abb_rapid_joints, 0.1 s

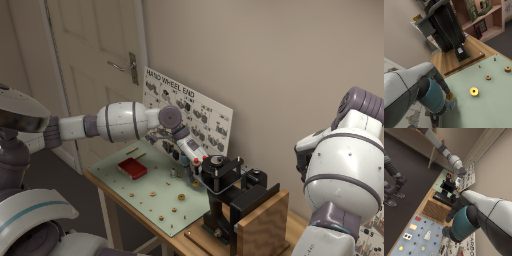R joints 126 65 -79 89 116 -94 -55, 686 -416 1167, -2 -17 -99, 10 98 -17, 4, tips 22 40 153, 24 76 155, 8 54 93. L joints 83 40 -60 86 91 -65 -47, 767 121 810, 0 -4 -100, -17 98 -4, 8, tips 23 -38 153, 23 -77 155, 9 -56 78. Torso joints 423. Base. Camera -111 -908 1948, 53 63 -56, 75 -67 -4
T_ROB_R: MoveAbsJ [126.4,65.4,-78.7,88.5,116.5,-93.8,-55.3], vmax, fine, tool0;
T_ROB_R: g_MoveTo 4.1;
T_ROB_R: Set_thumb [21.7,40.5,152.9];
T_ROB_R: Set_index [23.8,75.5,154.9];
T_ROB_R: Set_middle [8.5,54.4,93.1];
T_ROB_L: MoveAbsJ [83.4,40.2,-60.2,86.4,91.4,-64.9,-46.9], vmax, fine, tool0;
T_ROB_L: g_MoveTo 8.1;
T_ROB_L: Set_thumb [22.6,-38.2,153.0];
T_ROB_L: Set_index [23.5,-77.2,154.5];
T_ROB_L: Set_middle [8.8,-56.2,78.4];
Set_torso [423.3];
Set_base [0.0,0.0,0.0];

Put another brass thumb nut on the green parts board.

T_ROB_R: g_MoveTo 4.2;
T_ROB_R: Set_thumb [21.6,40.4,153.0];
T_ROB_R: Set_index [23.2,75.1,154.9];
T_ROB_R: Set_middle [8.5,54.5,93.4];
T_ROB_L: MoveAbsJ [82.8,40.1,-60.3,86.1,91.1,-64.3,-47.4], vmax, fine, tool0;
T_ROB_L: g_MoveTo 0.0;
T_ROB_L: Set_thumb [24.9,-52.0,149.0];
T_ROB_L: Set_index [24.9,-64.5,150.7];
T_ROB_L: Set_middle [8.8,-56.2,78.2];
Set_base [-0.1,0.0,0.0];
